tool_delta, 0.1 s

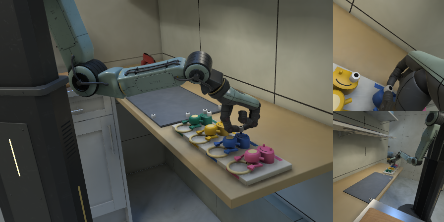R 197 436 912, 6 100 0, 97 -6 23, 3, tips 22 39 128, 25 70 130, 8 54 75, -13 51 68. Base. Camera 493, -3 36 93, 100 8 0

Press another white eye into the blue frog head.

R500500505500500500497t502507498i501493496m500500500r500500500
